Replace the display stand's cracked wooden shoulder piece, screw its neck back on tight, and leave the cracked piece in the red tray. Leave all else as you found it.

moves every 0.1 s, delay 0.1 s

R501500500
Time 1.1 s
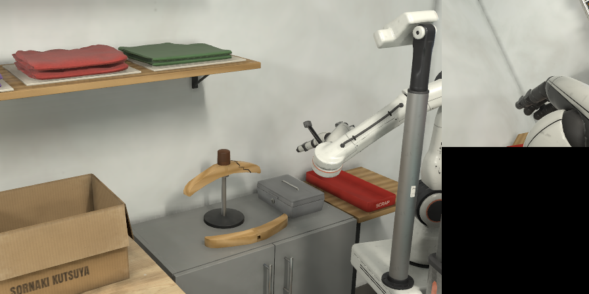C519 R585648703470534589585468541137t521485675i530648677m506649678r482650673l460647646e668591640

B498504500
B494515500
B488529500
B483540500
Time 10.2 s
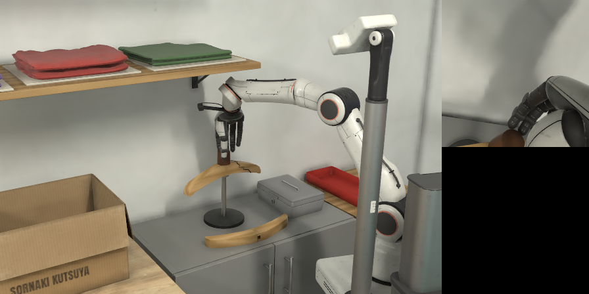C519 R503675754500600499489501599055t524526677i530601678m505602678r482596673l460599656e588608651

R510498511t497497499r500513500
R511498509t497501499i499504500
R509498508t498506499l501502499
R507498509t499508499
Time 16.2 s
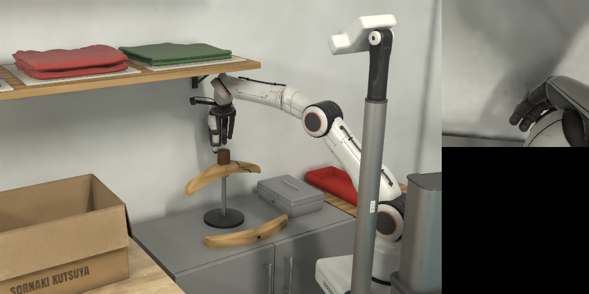C519 R495674764500600500489500599065t527522677i529608678m505609678r482609673l461612655e579619660

R503500488t492493500
R503500490t491497500
R502499493t492499500
R499499497t492502499
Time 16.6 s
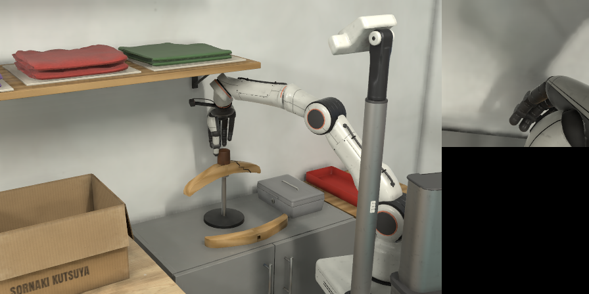C519 R495674760500600500489500599071t522517677i529608678m505609678r482609673l461612655e580616658

Rt493504499
R501499499t495505499
Rt496507499
Rt497508499
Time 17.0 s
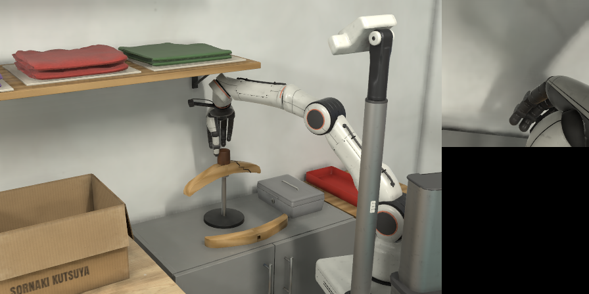C519 R494674759500600499489500599069t520518677i529608678m505609678r482609673l461612655e580617658

R503499500t497508499
R506499498t497508499
R510498495t497508499
R512498493t497507500
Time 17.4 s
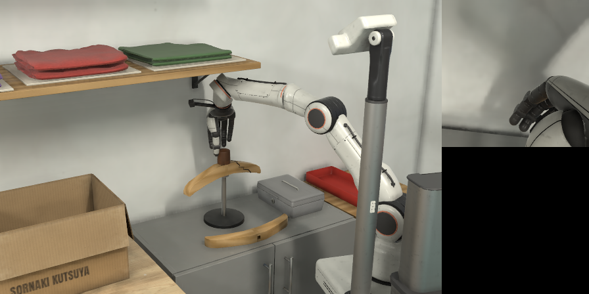C519 R495674758500600499489501599063t523525676i529608678m505609678r482609673l461612655e581615656

R513498493t495505500
R513499494
R513500497t493503499
R513499499t493504499
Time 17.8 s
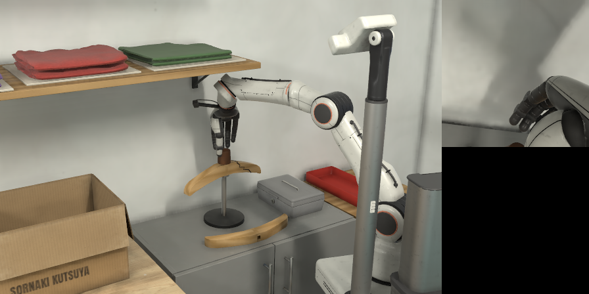C519 R499674755499600499489501599063t523524677i529608678m505609678r482609673l461612655e585610653

R514499501t493505499
R514498503t493507499
R513499504t495509499
R511498506t498510499
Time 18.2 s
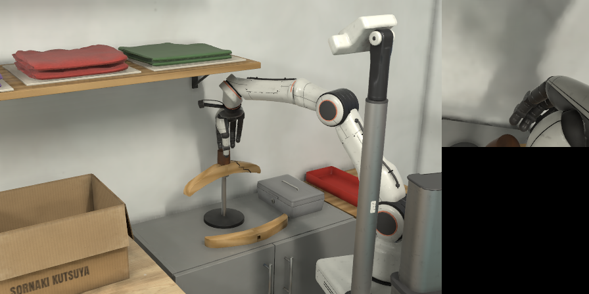C519 R504674756500600499489501599066t516521676i529608678m505609678r482609673l461612655e588608652

R510498507t501510499
R508499508t504510499
R507499509t506509499
R505499509t507508500
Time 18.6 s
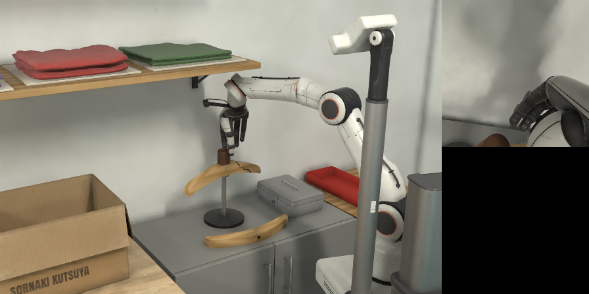C519 R508674759500600499489501599062t515525676i529608678m505609678r482609673l461612655e589608653

R503499510t508507500
R501498510t508506500
R499499510t509504500
R497499509t509503500
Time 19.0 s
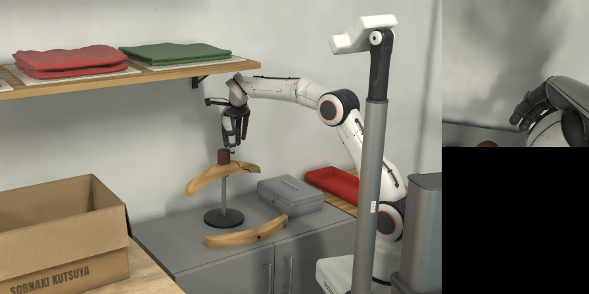C519 R509674764500600499488501599058t518530676i529608678m505609678r482609673l461612655e588610656

R496499509t509501501
R494499508t509499501
R492499506t508497501
R491500505t507495501
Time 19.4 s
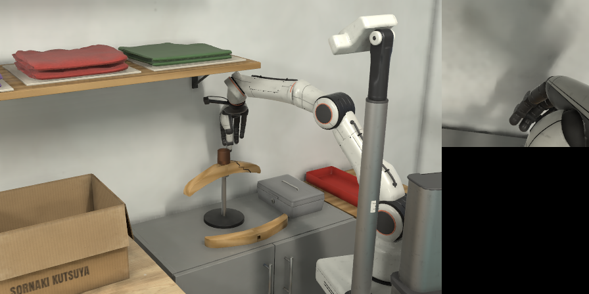C519 R506674768500600499488501599055t522532676i529608678m505609678r482609673l461612655e585614660

R490500503t506493501
R489500501t505492501
R488500499t503491500
R489500496t502490500
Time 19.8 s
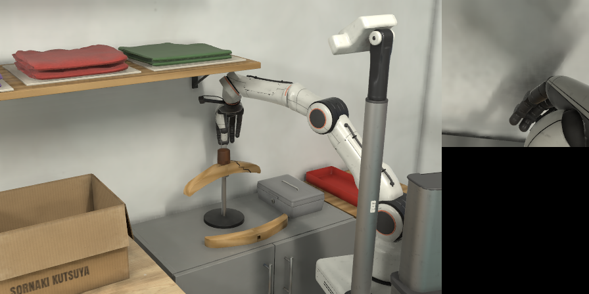C519 R502673770500600499488501599057t525530676i529608678m505609678r482609673l461612655e582619662

R489500494t501490500
R490500492t499489501
R492500490t498488501
R494500489t496488501
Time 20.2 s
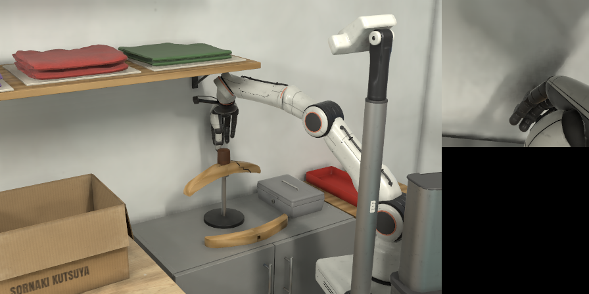C519 R497673767500600500489500599059t527528676i529608678m505609678r482609673l461612655e579620662

R496500488t495488501
R498500488t493489501
R501500488t492490500
R503499489t491493500
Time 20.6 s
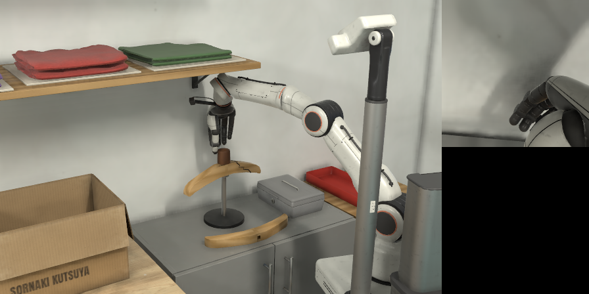C519 R495674763500600500489500599067t526520677i529608678m505609678r482609673l461612655e579618659

R504499489t491496499
R506499489t491499499
R507499490t492502499
R509499492t493504500
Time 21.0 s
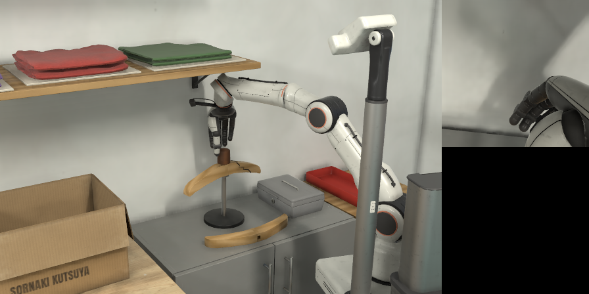C519 R496673758500600500489500599071t521516677i529608678m505609678r482609673l461612655e582614656

R510499493t494506500
R511499494t495507500
R512499496t496508499
R512499498t497509499
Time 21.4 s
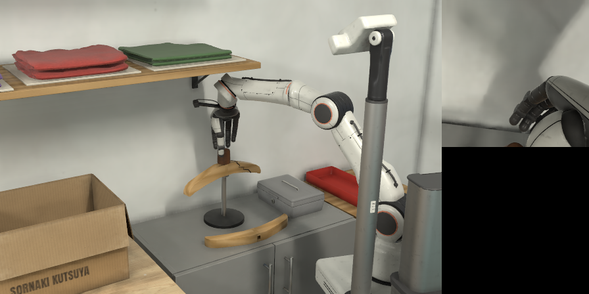C519 R500673755500600500489500599069t519519677i529608678m505609678r482609673l461612655e585610653

R512499500t498509499
R513498502t499510499
R513498504t499510499
R512498506t500511499
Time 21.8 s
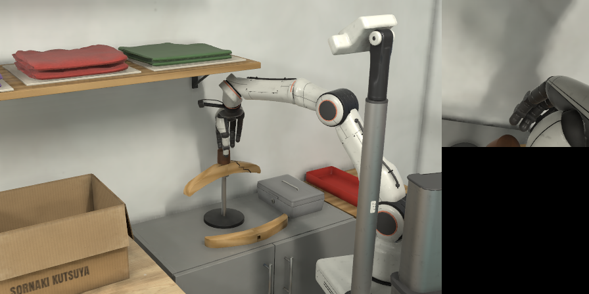C519 R504674756500600499489501599067t518521677i529608678m505609678r482609673l461612655e588608652

R510498507t501511499
R508499508t503512499
R506499509t505511499
R505499510t506511499
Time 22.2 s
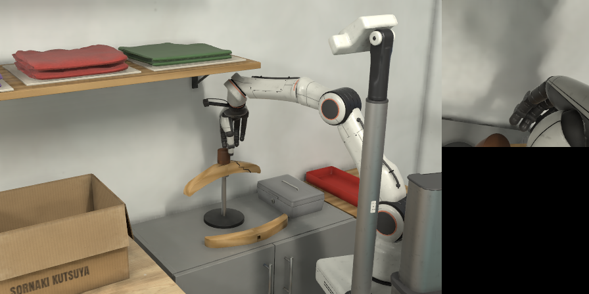C519 R508673759500600499488501599063t516524676i529608678m505609678r482609673l461612655e589608653

R503499510t507510499
R501498510t508509500
R499498509t509506500
R501499506t509503500
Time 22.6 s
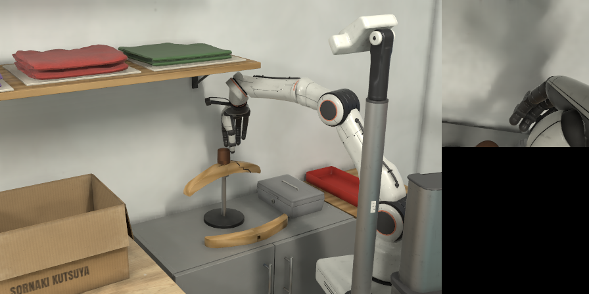C519 R509673764500600499488501599055t519532676i529608678m505609678r482609673l461612655e588610656

R503499502t508499500
Rt507497501
Rt505496501
Rt504495501
Rt504494501
